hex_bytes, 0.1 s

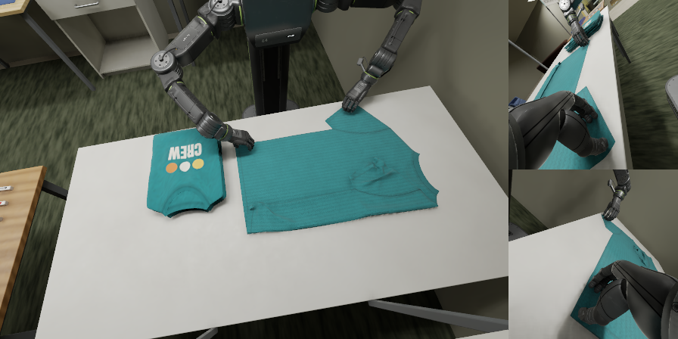R -112 802 516, 0 100 0, 99 0 15, 34, tips 13 15 105, 18 62 105, 3 62 105, -10 63 102, -23 65 92. L 347 802 698, 0 100 0, 77 0 64, 34, tips 13 -16 104, 17 -62 105, 3 -63 105, -10 -63 102, -24 -64 92. Base. Camera 815, -7 89 45, 100 8 0

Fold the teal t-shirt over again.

8087FB7F98008008009577FE80D7FF8008008008008008008008008008008008008047F080F800800800922800800800800800800800800800800800800800800800800800800
